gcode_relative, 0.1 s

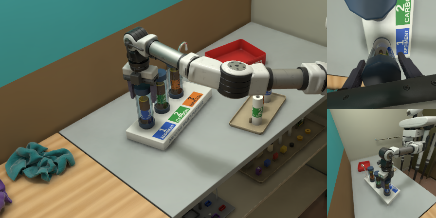R 794 348 1017, 1 0 -100, -93 -37 -1, 69. Base. Camera -278 1194 1949, 61 -53 -59, -70 -71 -8

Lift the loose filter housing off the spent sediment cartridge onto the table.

G91 G1 X0.0 Y0.0 Z0.0 A0.0 B0.0 C0.2 S29.4
